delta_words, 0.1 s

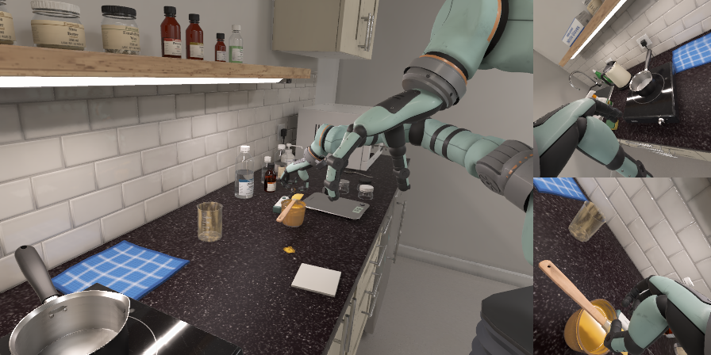R 103 352 997, 5 99 10, -92 0 40, 13, tips 14 21 90, 14 58 92, 5 37 63. L 125 123 376, 0 100 0, 95 0 31, 81, tips 13 10 103, 18 -89 104, 3 -90 105. Camera 468, 1 30 95, 100 -5 0

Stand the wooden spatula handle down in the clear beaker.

R down 7 away 1 close 1t500499500i500500500m500500500 L right 0
